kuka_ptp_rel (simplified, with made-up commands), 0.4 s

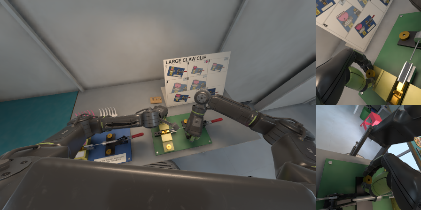R joints 51 41 -73 105 96 -101 -107, 295 -167 44, -2 0 -100, -98 18 2, 17, tips 15 29 124, 24 58 125, 6 64 125, -10 43 56, -22 42 51. L joints 40 25 -76 120 11 -85 64, 375 3 41, 1 0 -100, -95 31 -1, 18, tips 16 -30 124, 24 -63 126, 5 -64 125, -10 -43 56, -22 -41 51. Torso joints 455. Base. Head 5 56. Camera 94 5 612, 55 5 -83, 9 -100 0

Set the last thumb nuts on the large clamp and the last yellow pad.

R: PTP_REL {A1 -2.03, A2 3.07, A3 2.59, A4 0.10, A5 2.40, A6 2.73, A7 -6.27}
R: GRIP(1.8)
R: SET_thumb({thumb_x -1.0, thumb_y -0.3, thumb_z 0.0})
L: GRIP(3.6)
